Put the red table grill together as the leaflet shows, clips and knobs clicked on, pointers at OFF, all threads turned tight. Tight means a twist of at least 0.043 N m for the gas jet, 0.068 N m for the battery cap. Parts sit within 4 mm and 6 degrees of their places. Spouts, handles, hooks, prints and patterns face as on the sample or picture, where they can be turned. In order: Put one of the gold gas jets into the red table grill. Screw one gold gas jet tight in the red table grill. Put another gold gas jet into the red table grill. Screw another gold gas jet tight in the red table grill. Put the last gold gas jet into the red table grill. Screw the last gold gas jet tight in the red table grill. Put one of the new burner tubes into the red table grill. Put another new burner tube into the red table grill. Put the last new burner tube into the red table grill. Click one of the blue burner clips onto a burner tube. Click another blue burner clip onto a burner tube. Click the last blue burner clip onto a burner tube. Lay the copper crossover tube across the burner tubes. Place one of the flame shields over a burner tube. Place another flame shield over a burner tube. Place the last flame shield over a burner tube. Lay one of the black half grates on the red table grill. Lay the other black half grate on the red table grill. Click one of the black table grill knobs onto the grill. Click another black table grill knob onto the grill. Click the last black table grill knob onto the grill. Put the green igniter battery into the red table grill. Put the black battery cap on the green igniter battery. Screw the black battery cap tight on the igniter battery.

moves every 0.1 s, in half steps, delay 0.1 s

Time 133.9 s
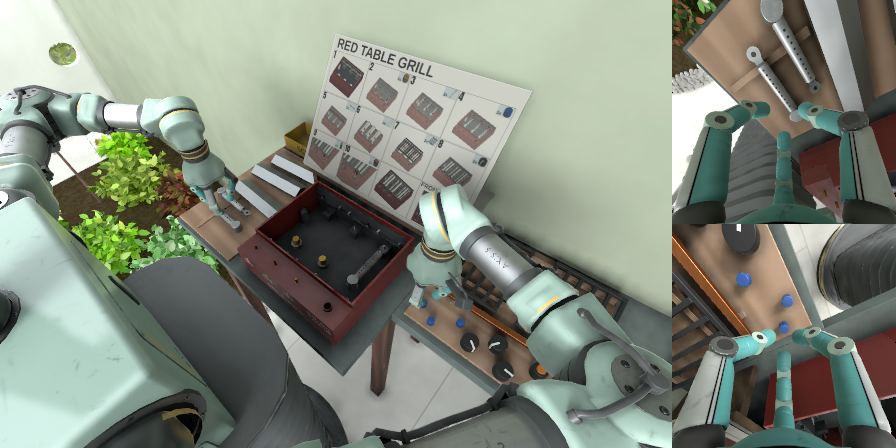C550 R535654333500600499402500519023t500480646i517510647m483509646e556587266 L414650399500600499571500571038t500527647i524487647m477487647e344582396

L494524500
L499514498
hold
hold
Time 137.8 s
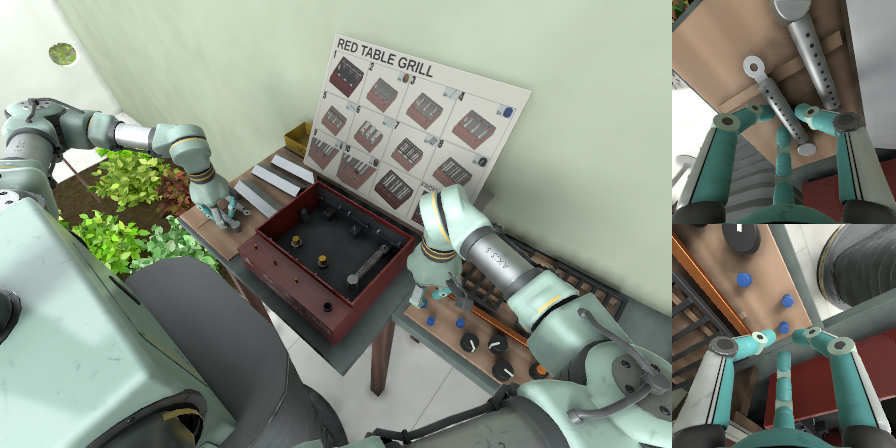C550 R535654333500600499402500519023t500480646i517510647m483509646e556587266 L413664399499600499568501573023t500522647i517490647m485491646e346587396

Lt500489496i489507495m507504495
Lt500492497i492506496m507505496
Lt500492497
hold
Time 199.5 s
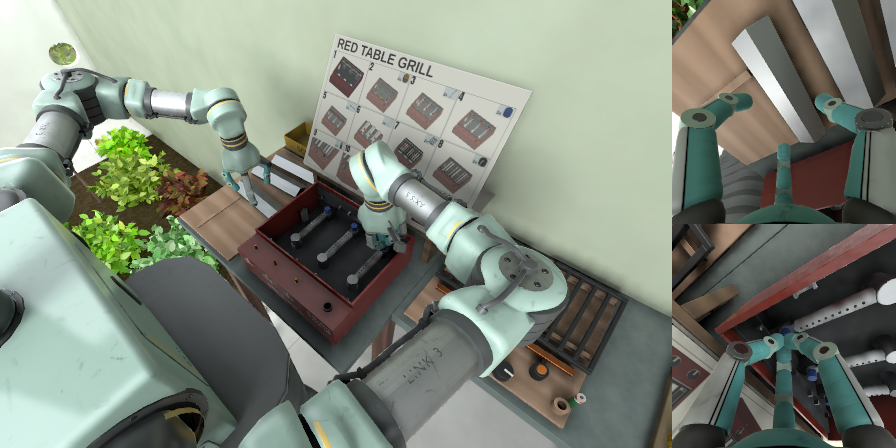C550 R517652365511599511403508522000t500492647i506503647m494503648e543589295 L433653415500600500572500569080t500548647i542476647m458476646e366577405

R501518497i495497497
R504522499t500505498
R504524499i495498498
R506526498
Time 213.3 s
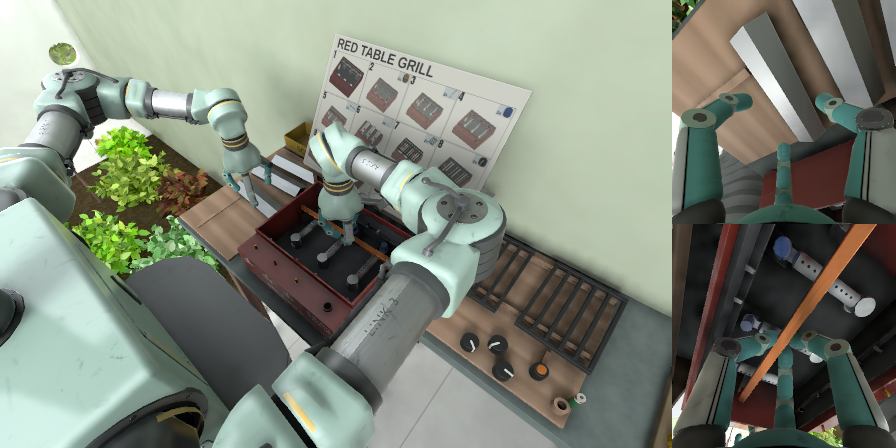C550 R494650370501600499433500426014t500483647i511508645m489508646e530580311 L434654414500600500572500569080t500548647i542476647m458476646e366578405

R499502496509500495500
R498504494512500492500
R498504494515500489500
R499506496514500491500
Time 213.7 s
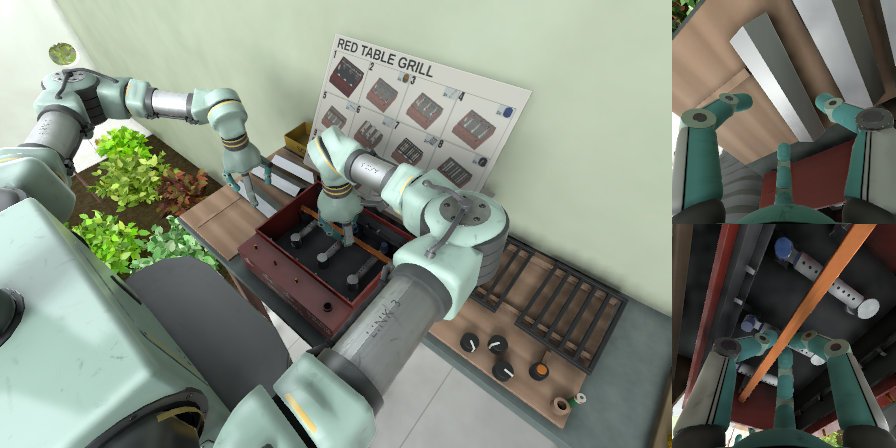C550 R494651370505600505433507426014t500483647i511508645m489508646e531580309 L434654414500600500572500569080t500548647i542476647m458476646e366578405

R499506496
R499506496
R499504496500500500500
R498502494498500501500
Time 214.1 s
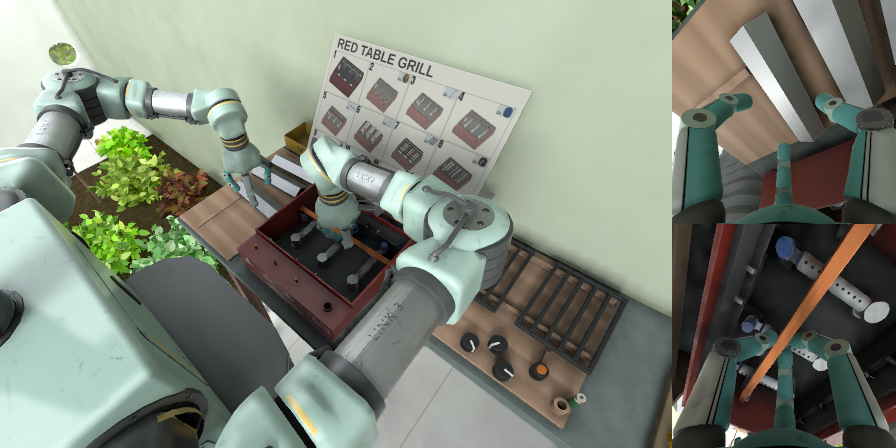C550 R494652370507599509433511427014t500483647i511508645m489508646e532581309 L434653414500600500572500569080t500548647i542476647m458476646e366578405

R496500495
R498500494497500503500
R499502496494500506500
R502502499491500510500
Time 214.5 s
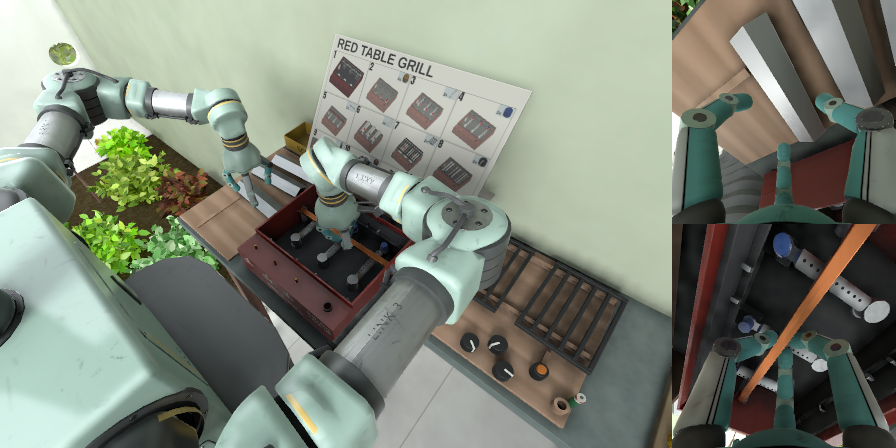C550 R494653369506600507433509427014t500483647i511508645m489508646e531582309 L434654414500600500572500569080t500548647i542476647m458476646e366578405

R503502501491500510500
R503502501492500509500
hold
hold
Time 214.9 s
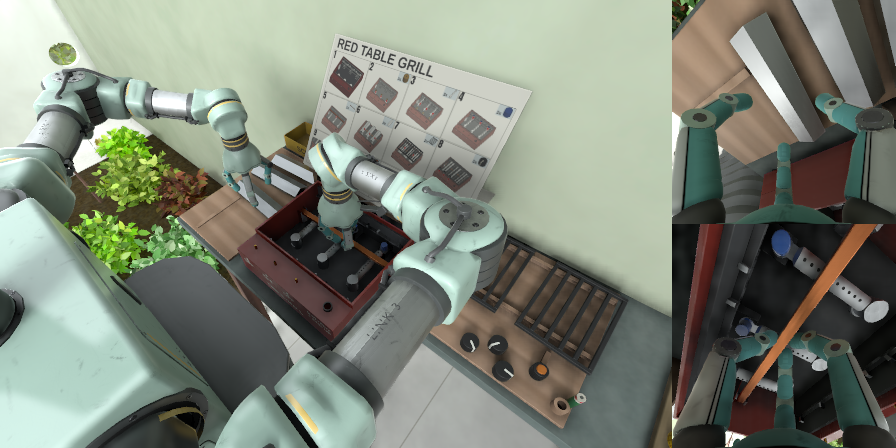C550 R494654370501600501432501426014t500483647i511508645m489508645e531583310 L434654414500600500572500569080t500548647i542476647m458476646e366578405

hold
Rt500505498i497496498m503497498
Rt500502499i499499499m501499499
Rt500499500i501500500m499500500
Rt500498500i502501500m498501500
Rt500497500i503501500m497502500
Rt500497500i503501500m497502500
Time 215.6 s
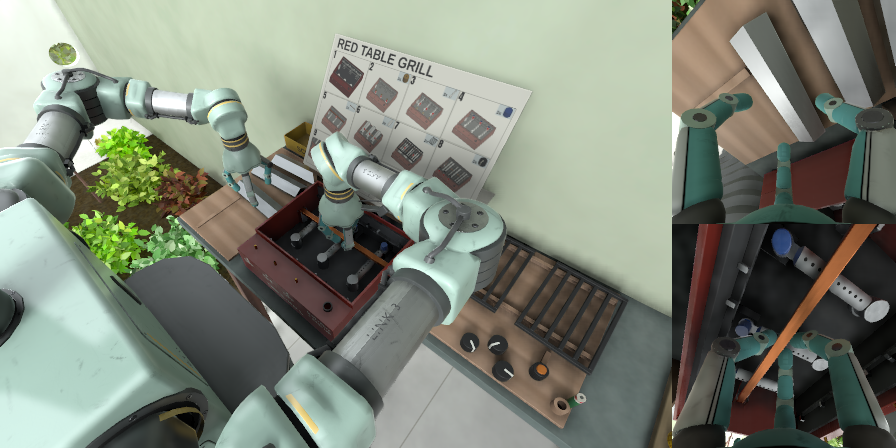C550 R494654370500600501432501426017t500481647i513509645m488509645e531583310 L434653414500600500572500569080t500548647i542476647m458476646e366578405

Ri502501500m497501500
hold
Rm499500500
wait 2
R501484496 L499502496
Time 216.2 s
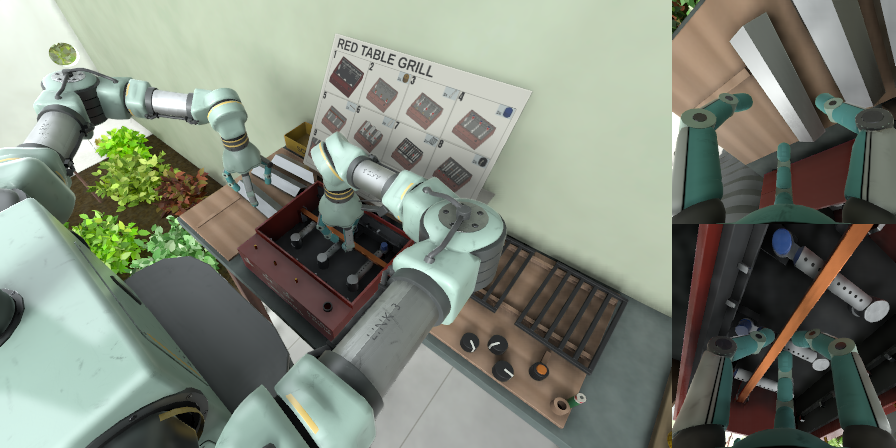C550 R494654370500600501432501426023t500479647i515511645m485511645e531583310 L434654414500600500572500569080t500548647i542476647m458476646e366578405

R501470496 L499508498
R501452497i501500501m498500501 L499512498
R499440498i502500501 L499512498
R499434498i503500501m497500501 L497518499
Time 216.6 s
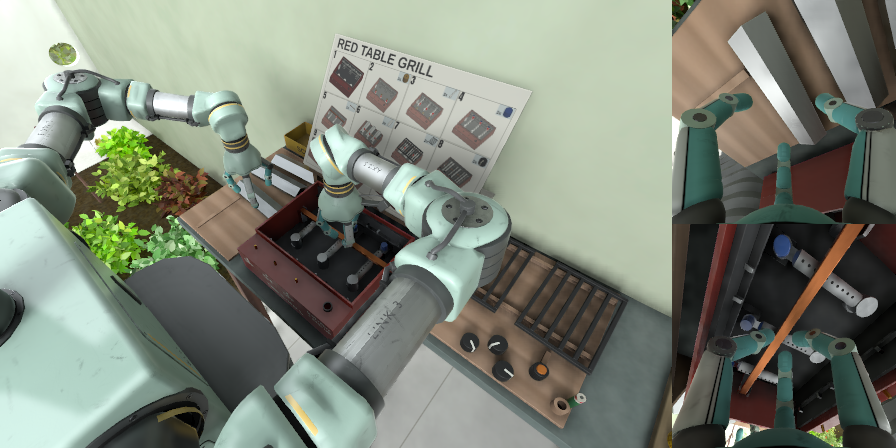C550 R494647370500600501432501426024t500479647i516511646m484511646e531579310 L434656414500600500572500569080t500548647i542476647m458476646e366579405

R501434496t500496500i505502501m495502501 L497524499t500496500i497502500m504502500
R504444492499496498500t500488500i512506501m488506501 L499532496t500497500
R512452485499492498500t500480500i518510500m482510500 L501534496t500492499i490506498m510506499
R530464469500480500500t500476500i522513500m478513500 L501530496t500497500i497502500m503502500
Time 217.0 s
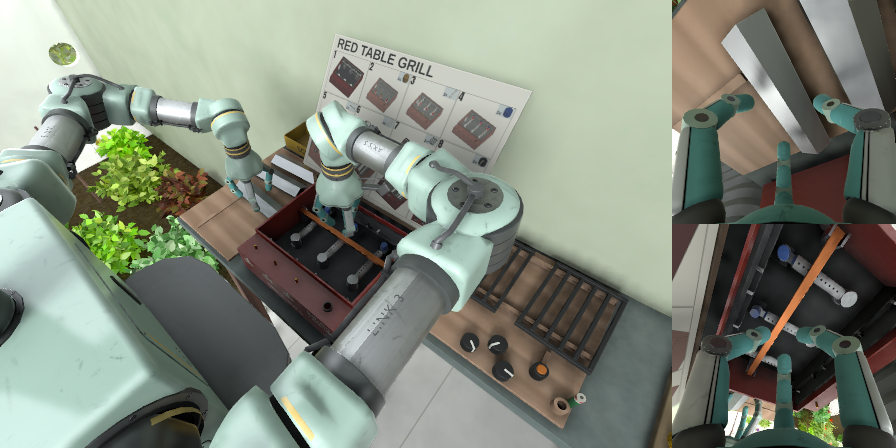C550 R495637368501600501435501424056t500463647i530518647m470518647e532571309 L434662414500600500572500569067t500543646i536479646m465480646e367581405

R548474450500468500500t500474500i524514500m476514500 L499522498t500499500i501500500m499500500
R571484429500452500500t500474500i524514500m476514500 L499514498t500502500i503498500
R587492413498440501500t500478499i521512499m479512499 L499510496
R597500406498434501500t500486499 L499508496m498499500
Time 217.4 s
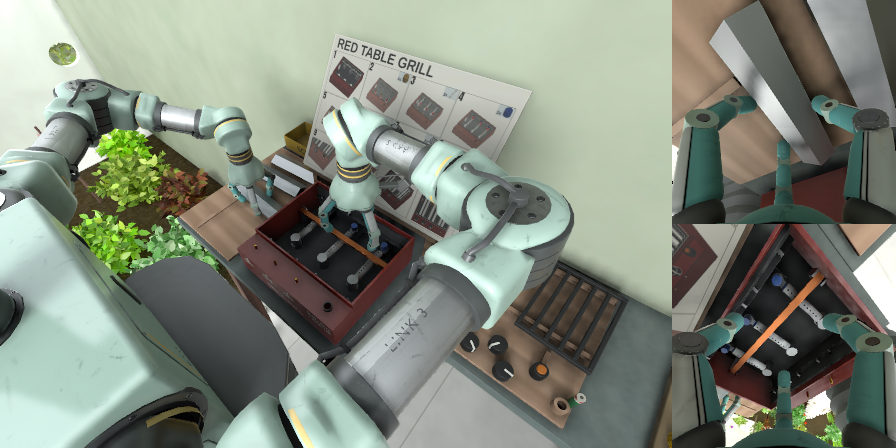C550 R508634356501600501460501408119t500432647i558534647m442534647e541567297 L434665414500600500572500569071t500544646i538478646m463478646e367583405

R600504403498432501500 L499506496
R599510401498432501500 L499506498m497499501
R599514401499430498500 Li496502495m502502495
R599516401499430498500 Li489506487m509506487
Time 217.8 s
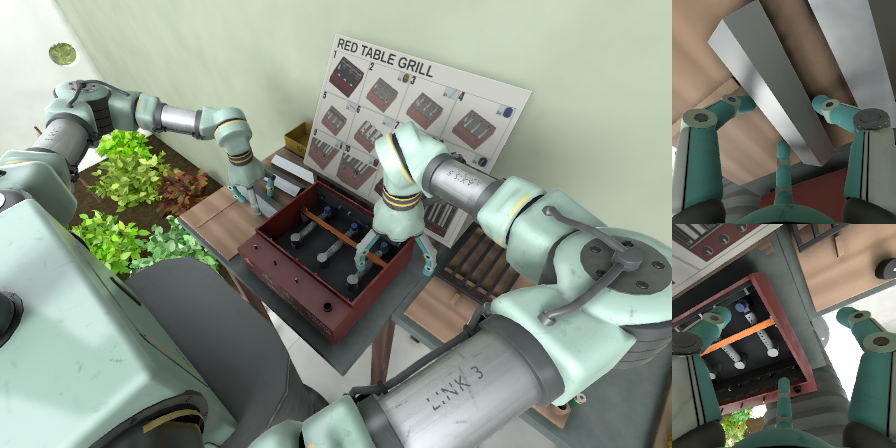C550 R526636339500600501502501400127t500428646i562536646m438536647e552565277 L434665415500600500572500569068t500544646i535479643m465479643e367583405

R600518403498430501500 Li489507488m510506488
R598518403498430501500 Lt500497500i499501502m501501502
R597520406498432501500 Lt500490498i499503506m501503506
R585518416500440500500 Lt500485497i492507502m508507502
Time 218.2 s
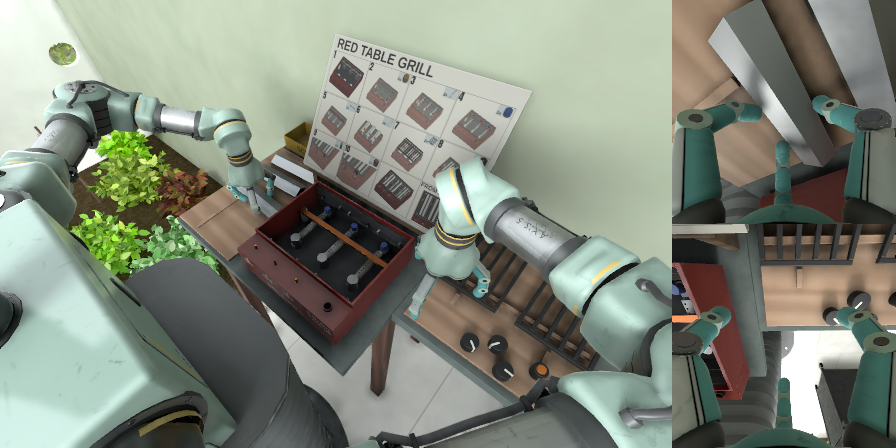C550 R542640324500600500538500408127t500428646i562536646m438536647e558565257 L434665415501600501572499569060t500543646i530481640m470481640e367583405

R570516432500452500500 Lt500484496i488509497m512509497
R546512455499466498500 Li488509496
R524510473499480498500 Li490509496
R511504488 Li493509497m508509497
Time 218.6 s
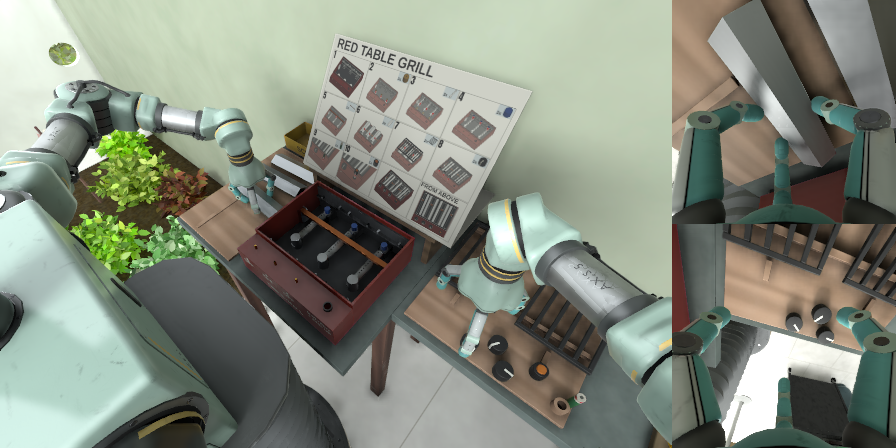C550 R552643314500600500560500420127t500428646i562536646m438536647e559565247 L434665414500600500572500569055t500542645i525481640m474481640e368583405

Li494509497m507509497
hold
hold
Li495510497m506510497
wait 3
Li495511497m506511497
R496498501
hold
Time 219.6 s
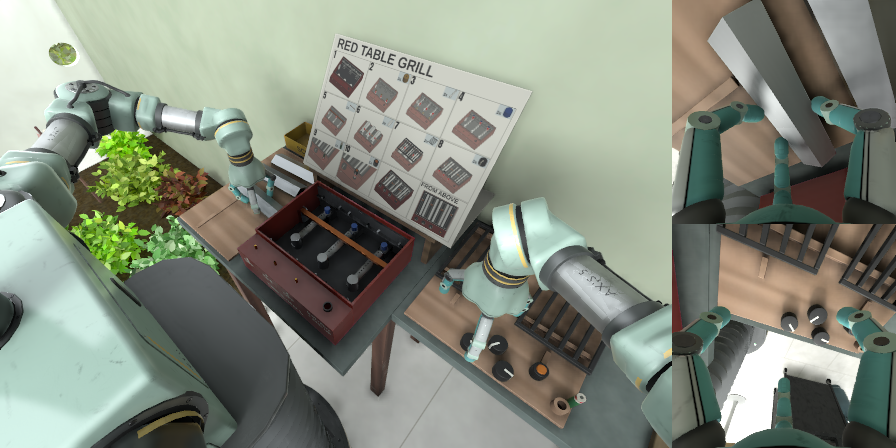C550 R553643314500600500560500420127t500428646i562536646m438536647e559565246 L434665414500600500572500569055t500542645i525481640m474481640e368583405

hold
Li496511497m505512497
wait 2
L497502499
L497500499
L497496499
L497492499i497511497m504512497
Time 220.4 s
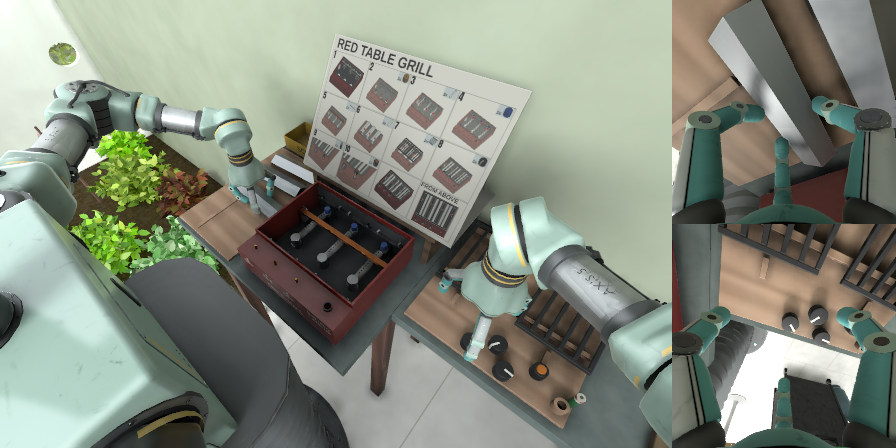C550 R552643314500600500560500420127t500428646i562536646m438536647e559565247 L434665414500600500572500569055t500543645i526482640m474482640e367583405

L497486499
R499498498 L499476496
L499458496
L501438497i498511497m503512497
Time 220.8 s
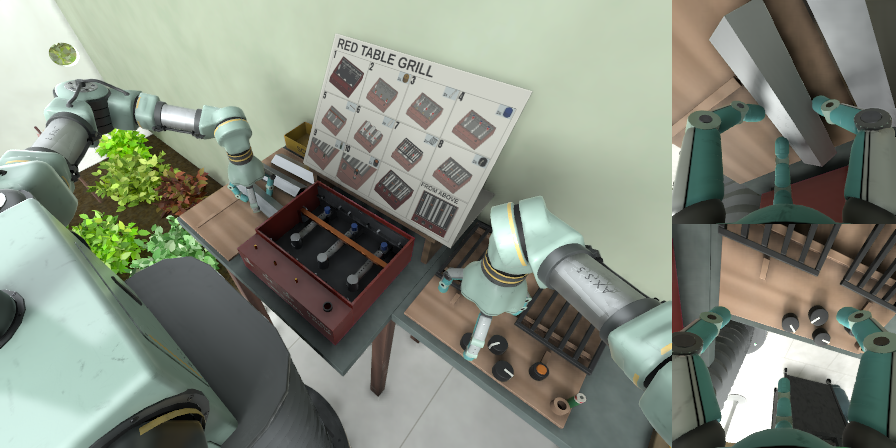C550 R552643315500600500560500420127t500428646i562536646m438536647e559565247 L434663414500600500572500569055t500543646i525482640m474482640e367582405

L504416494500498500500
L514404487500492500500
L532398470500480500500
L553398452500466500500
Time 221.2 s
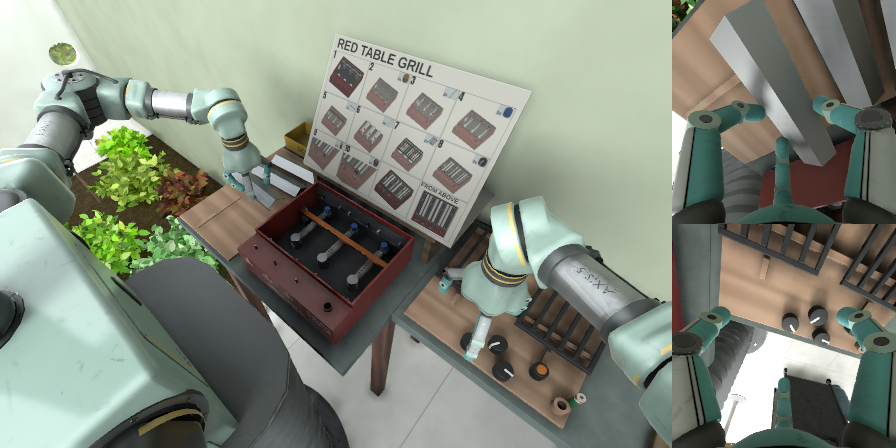C550 R552643315500600500560500420127t500428646i562536646m438536647e559565247 L436647413500600500569500573055t500544646i526483640m474482640e367575405

L578408431500452500500
L596422415497440499500i499511498m502512497e601466512
L607440404497434499500e613476510
L610452401497430499500e624486504
